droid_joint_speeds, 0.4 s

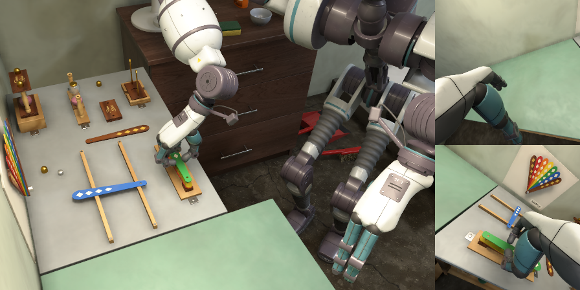R joints -19 132 44 126 62 -73 110, 680 -243 46, -3 -1 -100, 87 -49 -2, 5, tips 24 40 133, 26 76 135, 9 55 82. L joints 110 52 -47 109 62 -97 43, 772 273 250, 0 0 -100, -100 0 0, 119, tips 22 14 152, 30 -130 154, 6 -130 154. Torso joints 290. Base. Camera 1324 327 920, -60 -41 -68, -60 80 5

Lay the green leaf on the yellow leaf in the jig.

[-0.04, -0.01, 0.02, 0.00, -0.03, -0.01, 0.01, 1.00, 0.000, 0.000, 0.000, 0.000, 0.000, 0.000, 0.000, 0.000, 0.000, 0.00, 0.00, 0.00, 0.00, 0.00, 0.00, 0.00, 0.00, 0.000, 0.000, 0.000, 0.000, 0.000, 0.000, 0.000, 0.000, 0.000, -0.003, 0.000, 0.000, 0.000]
